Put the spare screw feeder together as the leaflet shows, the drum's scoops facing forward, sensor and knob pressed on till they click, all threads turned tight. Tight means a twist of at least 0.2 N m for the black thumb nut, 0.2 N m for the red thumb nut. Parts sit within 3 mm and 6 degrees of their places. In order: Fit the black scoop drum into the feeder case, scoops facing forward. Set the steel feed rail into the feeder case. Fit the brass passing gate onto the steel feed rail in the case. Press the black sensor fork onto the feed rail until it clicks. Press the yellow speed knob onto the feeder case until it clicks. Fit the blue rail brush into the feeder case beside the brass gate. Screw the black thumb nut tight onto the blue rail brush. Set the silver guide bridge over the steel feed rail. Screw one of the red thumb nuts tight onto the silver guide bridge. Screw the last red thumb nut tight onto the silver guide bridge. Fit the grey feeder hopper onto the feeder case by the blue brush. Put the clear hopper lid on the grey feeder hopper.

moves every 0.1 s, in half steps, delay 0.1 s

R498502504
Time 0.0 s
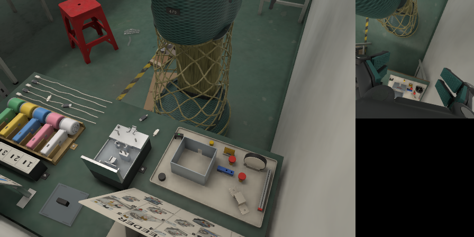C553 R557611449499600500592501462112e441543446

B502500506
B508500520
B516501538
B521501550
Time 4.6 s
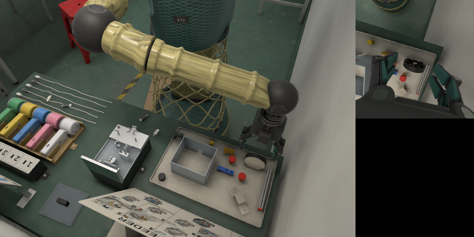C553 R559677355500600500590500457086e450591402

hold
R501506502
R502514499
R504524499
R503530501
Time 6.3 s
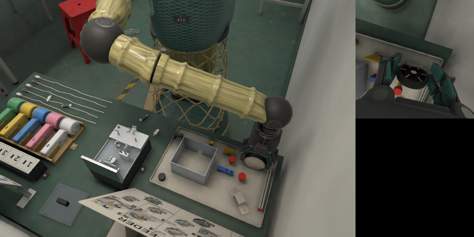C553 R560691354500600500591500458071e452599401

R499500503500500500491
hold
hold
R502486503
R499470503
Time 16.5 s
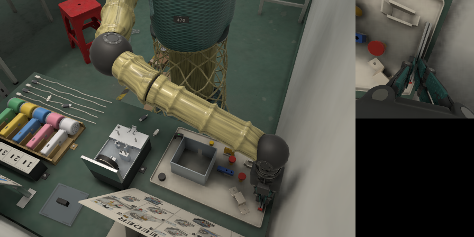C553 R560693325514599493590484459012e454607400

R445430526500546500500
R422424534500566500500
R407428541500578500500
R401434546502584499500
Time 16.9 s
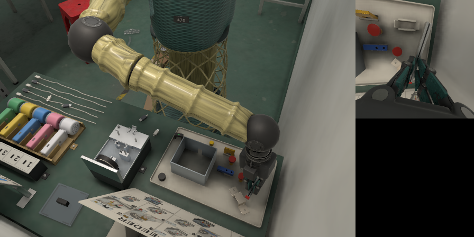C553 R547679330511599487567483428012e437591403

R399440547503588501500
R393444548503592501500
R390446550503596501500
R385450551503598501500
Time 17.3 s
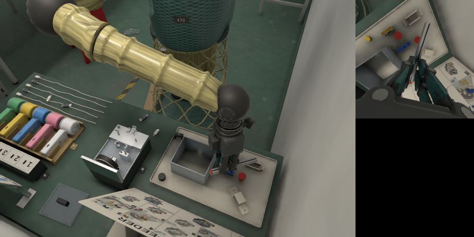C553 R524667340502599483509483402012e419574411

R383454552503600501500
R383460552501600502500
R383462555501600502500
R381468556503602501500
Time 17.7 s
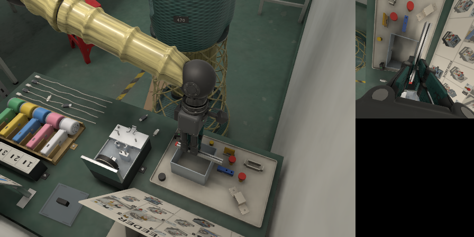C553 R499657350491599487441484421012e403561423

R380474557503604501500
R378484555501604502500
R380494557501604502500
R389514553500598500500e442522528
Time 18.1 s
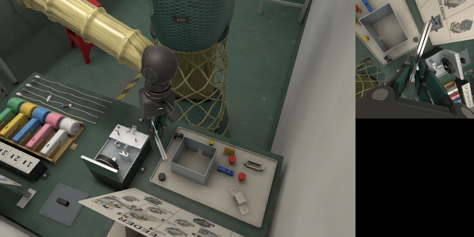C553 R473653361485599497402484484012e387553436

R401532546500586500500e449538517
R428558533503562501500
R458572520501536502500
R483570511499518503500
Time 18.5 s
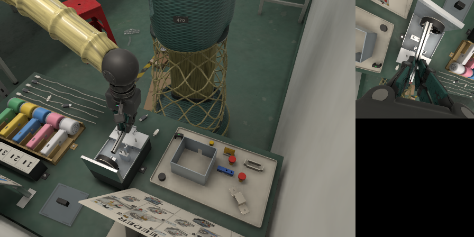C553 R455662370486599506408485537012e376557442

R496556505
R502536503
R501520502
R501508502
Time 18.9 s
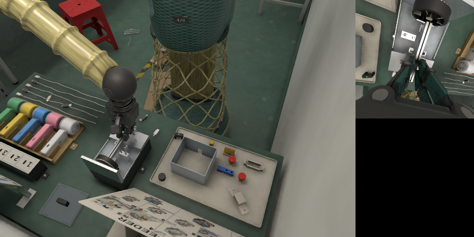C553 R453672370486599507411484542012e377560440

R502502503
hold
hold
R501504502501500502500
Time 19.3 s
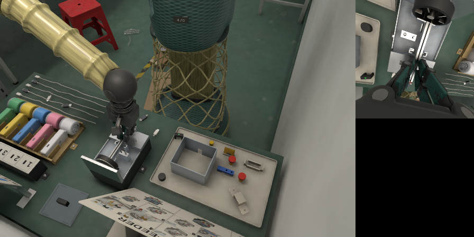C553 R453673370486599507411484542012e377561440

R501510502502500503500
R503514501
R501512502
hold
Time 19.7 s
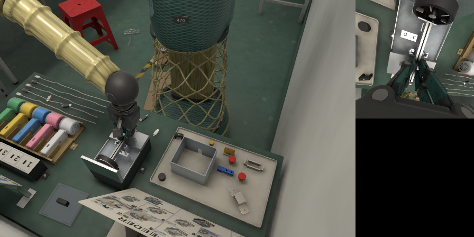C553 R453675370484598508411482542012e378561438

hold
R501500502498500501500
hold
hold
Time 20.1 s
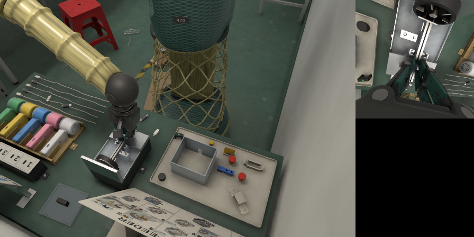C553 R453676370484598507411482542012e378561438

hold
hold
R501500502500500500510
R501500502500500500506
hold
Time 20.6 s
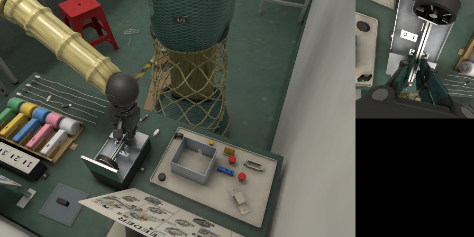C553 R453676370484598508411483542020e378562438

hold
hold
hold
R504484502
R511466502500496500500
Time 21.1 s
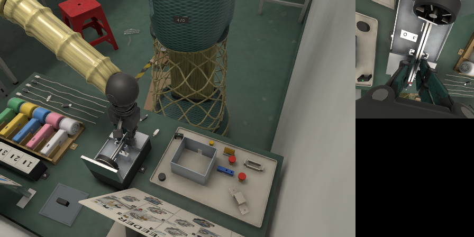C553 R453675370484598508411483542018e378561439

R533456500499482498500
R564458496498466497497
R598472493498448494500e556528440
R624486493498432494500e569540426
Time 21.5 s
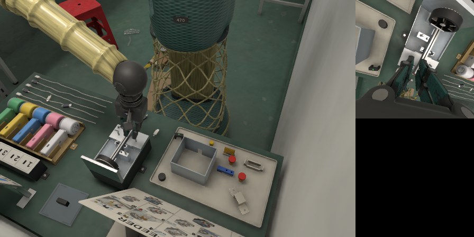C553 R466666369486599503403485519015e384558436

R636500493500426493500
R638506492501426490500
R638514492501426490500
R636520493502424492500
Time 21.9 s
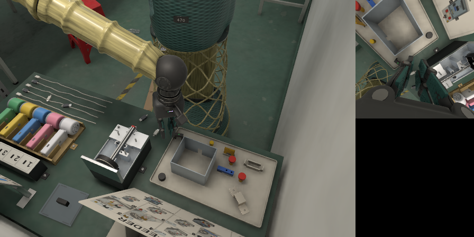C553 R494667367491600497407491465015e399562424

R636524493505424492500
R634528494505426492500
R625530495505432492500e584594435
R611532495506440494500
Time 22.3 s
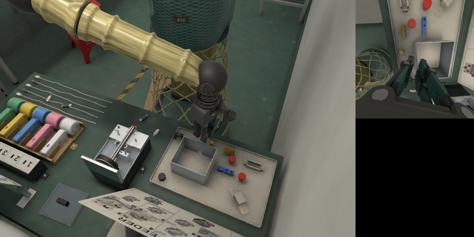C553 R522672366497600498438497421015e418572412

R579530496504456495500
R547526498501474497500
R520514501
R506504501499498498500
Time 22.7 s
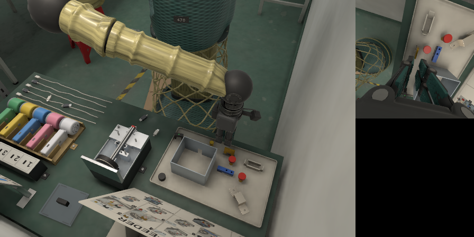C553 R534677365499600500457500410015e427579408

hold
hold
R502518503
R502536503
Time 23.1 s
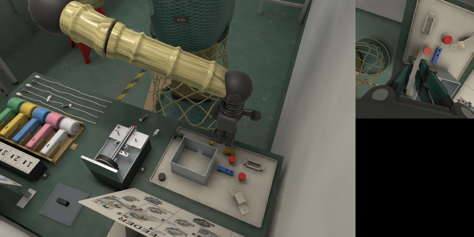C553 R534679365500600500457500410015e427579407

R501552502500502500500
R499556503
R502546503
R502530503
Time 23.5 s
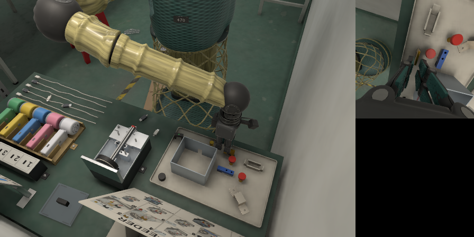C553 R534689365500600500457500410015e429585406

R502514503
R499504503
hold
R501500502500500500485
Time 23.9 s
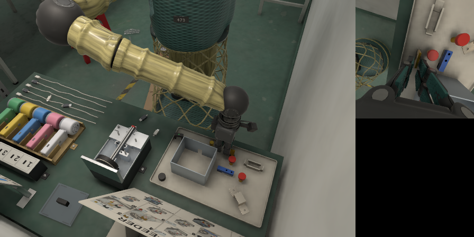C553 R534691365500600500456500410015e429586405

hold
hold
hold
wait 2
R502484503
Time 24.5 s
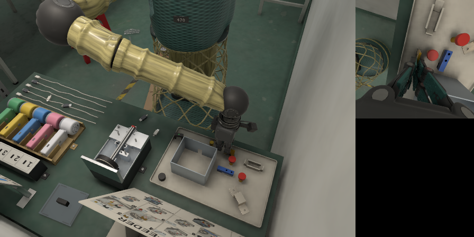C553 R534691365500600500457500410004e429586405

R499462503
R491432504
R476414504
R443408501
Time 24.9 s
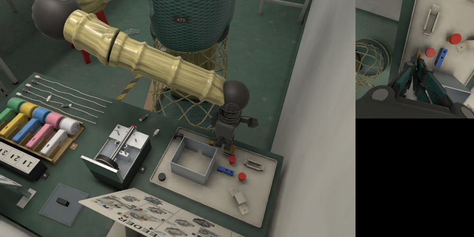C553 R533681365500600500457500410004e425579408

R411416503
R385434503
R372452502
R368470502
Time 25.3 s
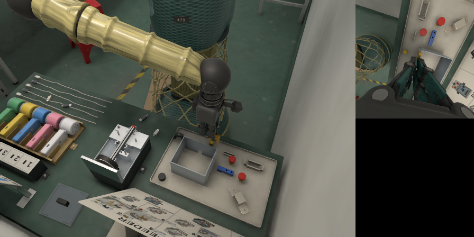C553 R513665365501600500457500410004e403570418

R366480504e402532540
R364490503
R361496502501498502500
R361502502
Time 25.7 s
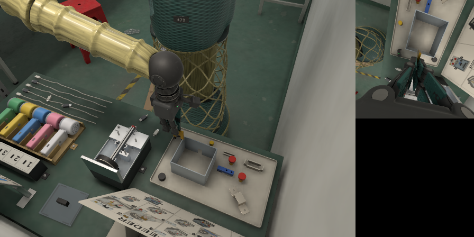C553 R484660365501600500457500410004e380571432

R364508503
R366514504
R376520504e445552533
R408522502
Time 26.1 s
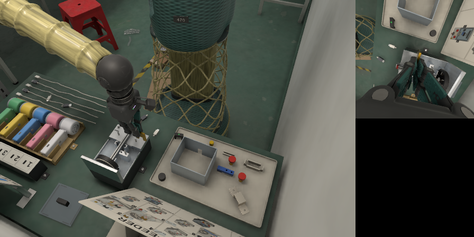C553 R455662365501600500458500409004e362576447

R443524504
R475518502
R497514502
R501508502
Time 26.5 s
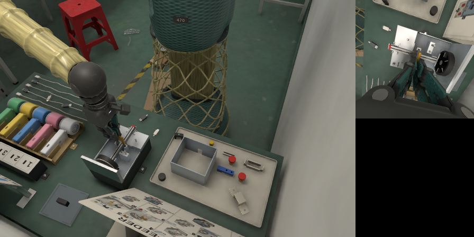C553 R444666365500600500458500409004e357579450

hold
hold
hold
R504504502
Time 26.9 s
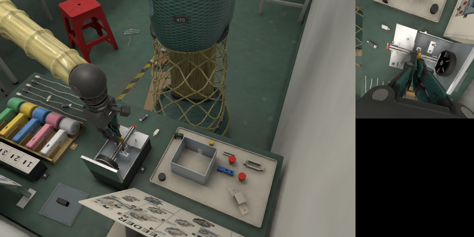C553 R444667365500600500458500409004e357579450

R504510502
R501516502
R501518502
R502516503
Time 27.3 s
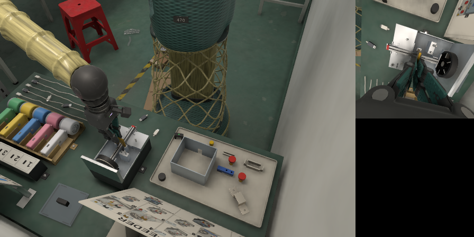C553 R444670365500600500458500409004e358580449

R502514503
hold
R501502502
hold
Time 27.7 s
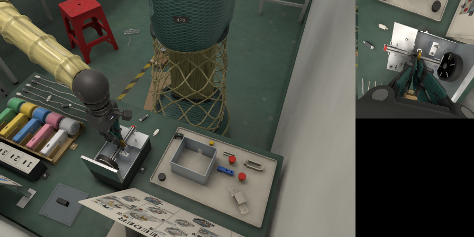C553 R444672365500600500458500409004e358581449

hold
R501500502501500502510
R501500502500500500507
hold
hold
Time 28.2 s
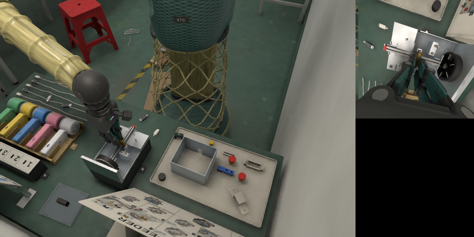C553 R444672365500600500458500409014e358581449

hold
hold
R502484503
R505468504
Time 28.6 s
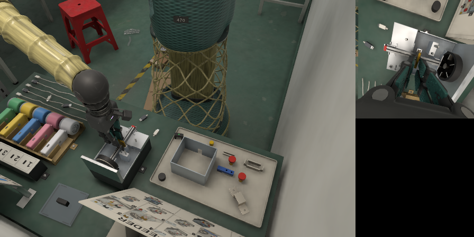C553 R444671365500600500458500409013e358580449

R516460506498498501500
R534464511501496502508
R565478520501492502500
R595494529500490500500
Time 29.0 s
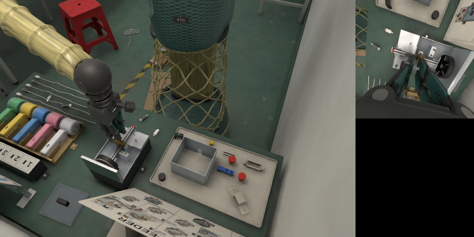C553 R451664367500600500461500408021e361576447

R609512536500488500500e567518423
R615520537500486500500e572524420
R615530537500486500500e576528419
R613532534499488498500
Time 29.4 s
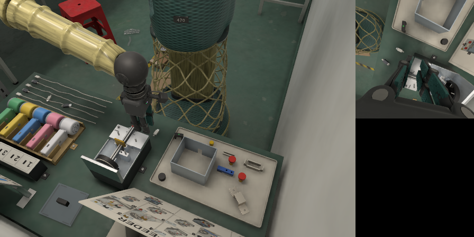C553 R475668375499600500470500405021e374575436

R606538534499488498500
R595540532499488498500
R567536523502492499500
R540528514502496499500
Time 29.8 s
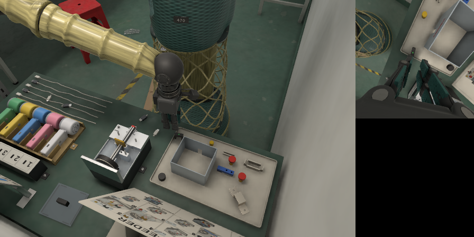C553 R494675381499600500477500403021e388576425

R516516506
hold
hold
hold
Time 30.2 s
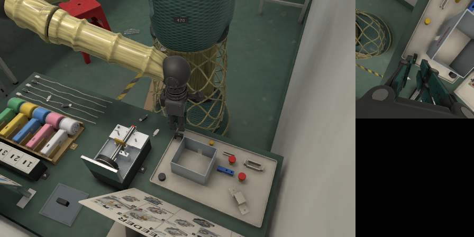C553 R496677382500600500478500403021e389577423

R502518503
R502540503
R501558502
R501564502500498500500e510568475
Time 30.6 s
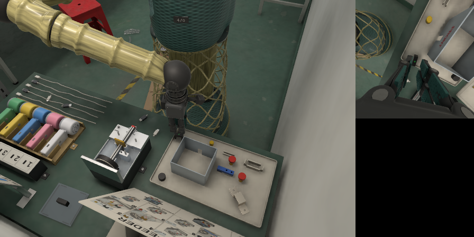C553 R496685382500600500478500402021e390581422

R502554503
R502536503
R502516503497500499500
hold
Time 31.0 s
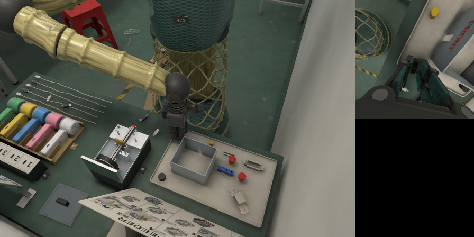C553 R496693382500600500479500402021e391586420

hold
R501500502500500500479
hold
hold
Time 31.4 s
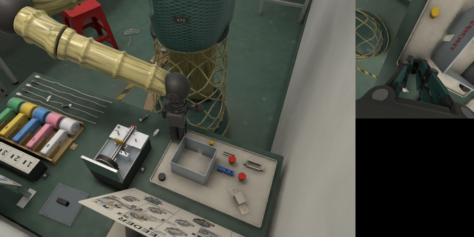C553 R496693382500600500479500402012e391586420

hold
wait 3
R501486502
R498466501
R487436502500504500500
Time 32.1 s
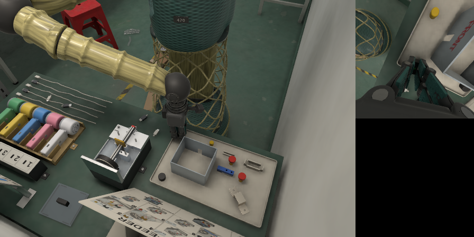C553 R496691382500600500479500402011e390584421

R469416501500506500500
R441412498501510502500
R417422494501512502500
R399438492500516500500e431506552
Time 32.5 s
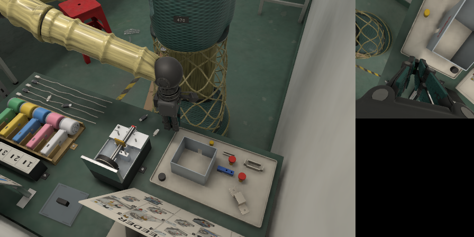C553 R487674381500600500473500404011e379575431

R389456491500518500500e431518552
R389478491501518502500e440526544
R401496491501516502500
R432514494501512502500
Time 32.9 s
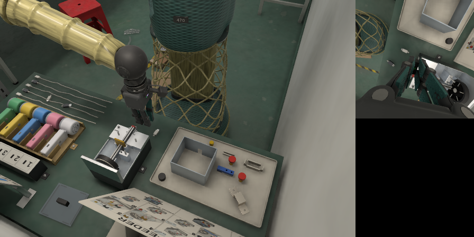C553 R464666378501600500462500408011e362575446

R463524498
R487522502
R498516501
hold
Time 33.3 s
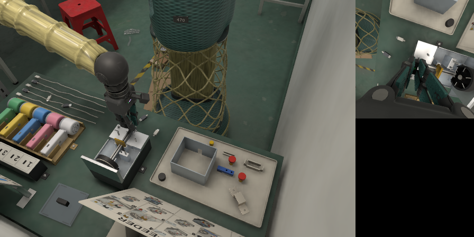C553 R456670377500600500458500409011e360577448

hold
hold
R504508502
R504514502501502502500
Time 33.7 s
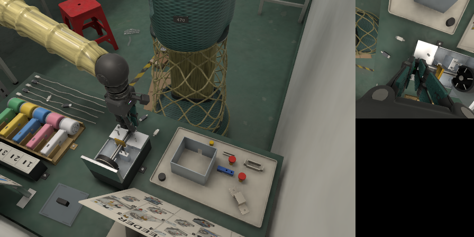C553 R456671377500600500458500409011e360577448

R504516502
R502512503
R502512503
R501512502
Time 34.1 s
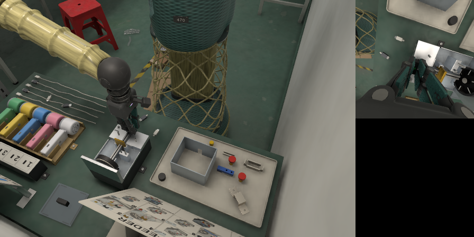C553 R456673377500600501457500410011e361578447

R501516502
R501518502
R502512503
R502506503500500500500
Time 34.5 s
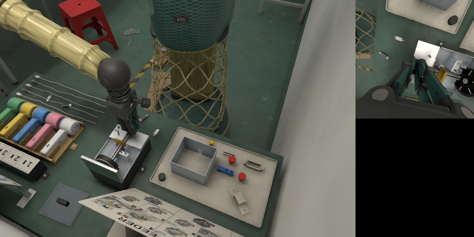C553 R456674377500600500457500410011e361578447

R502498503
R503494501
R503492501
hold
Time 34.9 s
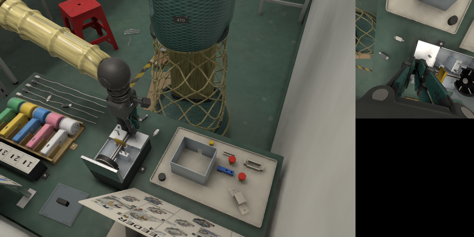C553 R456674377500600500457500410011e360578447

hold
R504492502500500500510
R504492502500500500508
hold
hold
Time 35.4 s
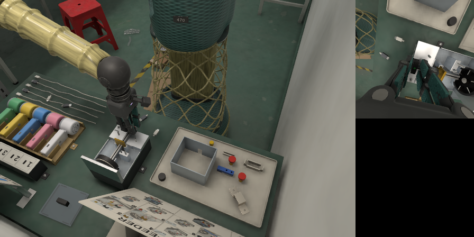C553 R456672377500600500457500410020e360578447

hold
hold
hold
R501488502
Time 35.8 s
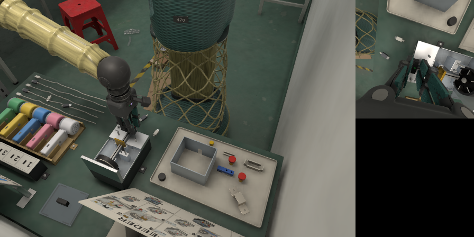C553 R456673377500600500457500410020e360578447

R506474501501496502500
R523468499500484500500
R548472497500470500509e541516449
R578484495500450500500
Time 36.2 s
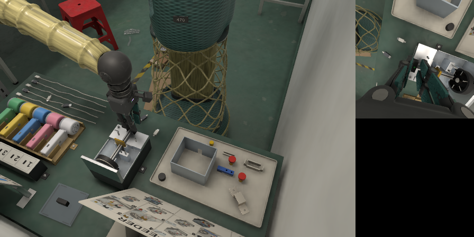C553 R461667377500600500468500405026e363575445

R602496491500432500500
R617506489500422500500
R621514488500420500500
R621518488500418500500e597548411
